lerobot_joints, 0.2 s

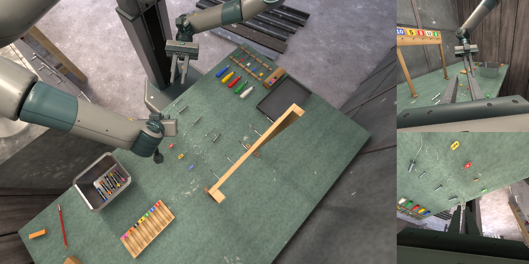R joints -61 124 24 101 -39 62 -125, 440 -379 137, -38 43 -82, -74 -67 0, 12. L joints 75 -6 -130 125 -32 -86 113, 394 -250 192, 57 -82 -9, -82 -57 5, 29. Torso joints 764. Camera 730 -489 778, -23 22 -95, 75 66 -2
{"right_j1.pos": -60.9, "right_j2.pos": 123.6, "right_j3.pos": 23.8, "right_j4.pos": 100.7, "right_j5.pos": -38.8, "right_j6.pos": 61.9, "right_j7.pos": -125.2, "right_grip.pos": 9, "left_j1.pos": 75.2, "left_j2.pos": -5.7, "left_j3.pos": -129.7, "left_j4.pos": 125.1, "left_j5.pos": -32.1, "left_j6.pos": -86.0, "left_j7.pos": 112.6, "left_grip.pos": 23, "t1.pos": 763.9}

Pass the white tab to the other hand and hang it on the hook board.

{"right_j1.pos": -63.1, "right_j2.pos": 126.1, "right_j3.pos": 24.6, "right_j4.pos": 96.5, "right_j5.pos": -25.1, "right_j6.pos": 68.7, "right_j7.pos": -128.3, "right_grip.pos": 8, "left_j1.pos": 73.5, "left_j2.pos": -5.3, "left_j3.pos": -128.2, "left_j4.pos": 122.2, "left_j5.pos": -32.5, "left_j6.pos": -82.9, "left_j7.pos": 111.9, "left_grip.pos": 23, "t1.pos": 764.0}
